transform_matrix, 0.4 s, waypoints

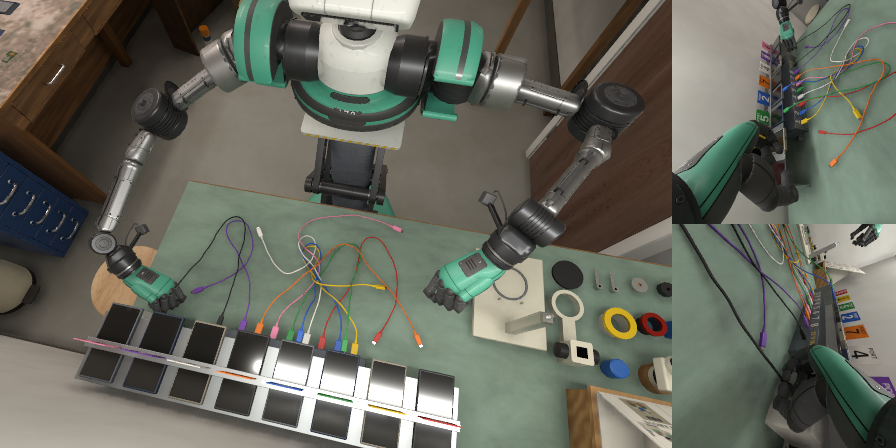R 593 -371 30, 51 3 -86, 0 100 3, 0, tips 21 42 104, 22 56 105, 7 44 69, -10 40 61, -21 40 55. L 481 281 231, 33 15 -93, -42 91 0, 14, tips 17 -26 106, 17 -68 108, 6 -44 75, -10 -40 66, -21 -39 60. Base. Camera 672 90 909, -41 -9 -91, -20 98 0
right matrix: -0.858 -0.001 0.514 0.593 0.015 1.000 0.027 -0.371 -0.513 0.031 -0.858 0.030; gripper: 0.000; thumb: 0.021 0.042 0.104; index: 0.022 0.056 0.105; middle: 0.007 0.044 0.069; ring: -0.010 0.040 0.061; little: -0.021 0.040 0.055
left matrix: -0.842 -0.423 0.335 0.481 -0.394 0.906 0.153 0.281 -0.368 -0.003 -0.930 0.231; gripper: 0.014; thumb: 0.017 -0.026 0.106; index: 0.017 -0.068 0.108; middle: 0.006 -0.044 0.075; ring: -0.010 -0.040 0.066; little: -0.021 -0.039 0.060
base: 0.000 0.000 0.000

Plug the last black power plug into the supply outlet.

right matrix: -0.856 0.003 0.517 0.588 0.020 0.999 0.026 -0.371 -0.516 0.033 -0.856 0.030; gripper: 0.004; thumb: 0.018 0.032 0.107; index: 0.018 0.062 0.108; middle: 0.007 0.044 0.075; ring: -0.010 0.040 0.063; little: -0.021 0.040 0.057
left matrix: -0.843 -0.423 0.333 0.483 -0.394 0.906 0.153 0.281 -0.366 -0.002 -0.931 0.230; gripper: 0.015; index: 0.018 -0.068 0.107; middle: 0.006 -0.044 0.074; little: -0.022 -0.039 0.059
base: 0.000 0.000 0.001
